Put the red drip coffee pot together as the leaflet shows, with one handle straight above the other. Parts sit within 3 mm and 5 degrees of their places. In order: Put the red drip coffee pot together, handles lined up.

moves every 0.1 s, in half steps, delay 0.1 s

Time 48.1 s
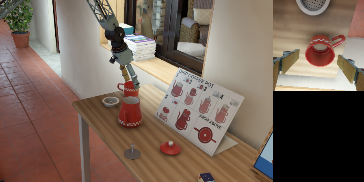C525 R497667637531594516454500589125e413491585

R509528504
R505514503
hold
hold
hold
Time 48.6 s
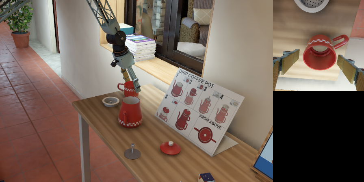C525 R499672638531594516454500589125e416496587

R491500498
R485500497
R487500497
hold
hold
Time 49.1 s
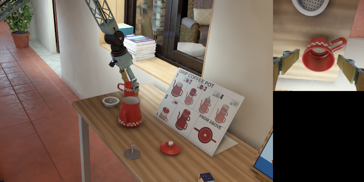C525 R497672638531594516454500589125e415495587

hold
R500500500500500500460
R500500500500500500460
R500500500500500500460
R500500502500500500460
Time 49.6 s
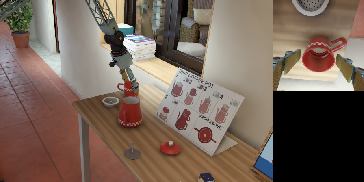C525 R497672638531594516454500589109e415495587

R500500500500500500460
R500500500500500500490
R500500500500500500490
R500500500500500500490
R500490498500502500500
R499472496
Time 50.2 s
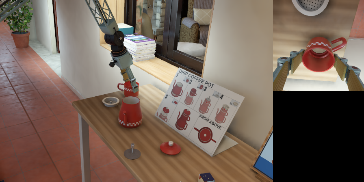C525 R497672638531594516454500589094e415495587

R499450486500510500500
R501436469500524502500
R501434452499534502500
R500438442499538502500
R501444438498538500500
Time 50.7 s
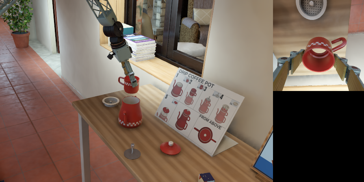C525 R497658630533594511471499596094e410486583

R501448436498538500500
R500452434498538500500
R500454434496538501500
R500456432496540501500
R499460430496540501500
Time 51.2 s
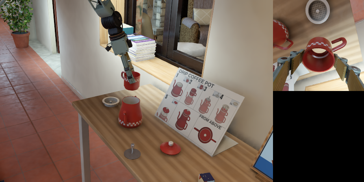C525 R497645613535594500505498600094e404475575

R499462430498538500500
R499464430498538500500
R499464428496540501500
R501466428496540501500
R501472428498538500500
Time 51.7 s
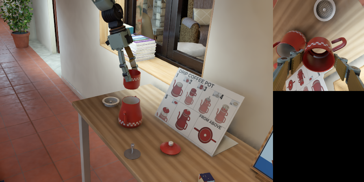C525 R496635594532594487540499592094e400468567

R499474428498538500500
R499476426498538500500
R501482428496538501500
R500488426496538501500
R500494426498540500500
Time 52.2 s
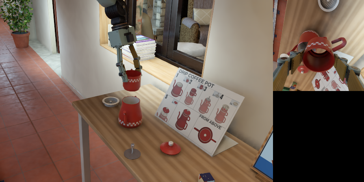C525 R497629575526594477569499572094e400465560

R499506430498536500500
R500524440498530500500
R500534457498520500500
R501534477498510499500
R498524492
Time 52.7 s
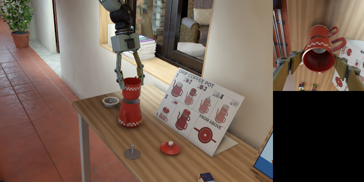C525 R497634559518594471586499552094e405468554

R498512500
hold
hold
hold
R500502500
R500506498
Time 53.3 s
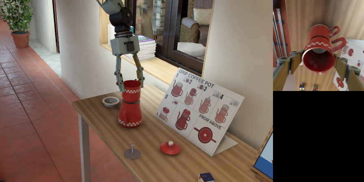C525 R496636559519594470586499551094e407469555

R501510498499500502500
R500510500
R500508502500502500500
R500506500
R500508500
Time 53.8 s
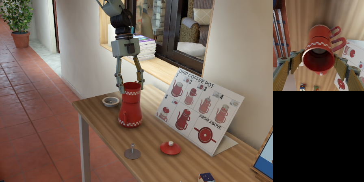C525 R496639559518594470586500551094e409471556

R500510500
R500508500
R500508500
R500508500
hold
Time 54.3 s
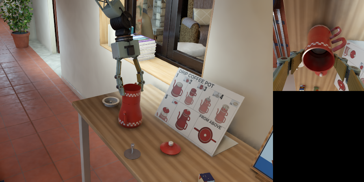C525 R497641559518594470586500551094e410472556

hold
hold
R500502500500500500522
hold
hold
hold
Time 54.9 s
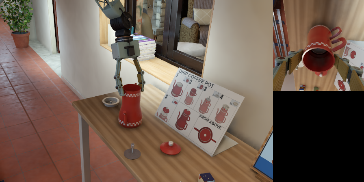C525 R497642559518594470586500551108e410473556

hold
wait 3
R500476500
R499450496500498500500
R497426478502496501500
R500426457507492502500
